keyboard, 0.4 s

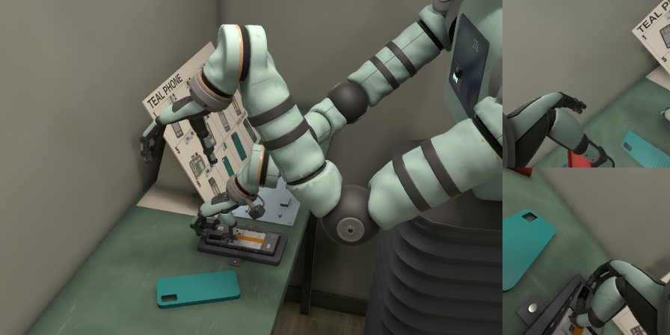R -66 677 856, 0 100 0, -98 0 18, 14, tips 14 20 90, 14 58 92, 5 36 62. L -106 411 728, 0 100 0, 99 0 -11, 81, tips 13 10 103, 18 -89 104, 3 -90 105. Base. Camera 695, 1 51 86, 100 -1 0

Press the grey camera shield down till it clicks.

R> x14 thumb -1 -1 -1 index 0 -5 -2 middle 0 0 -3
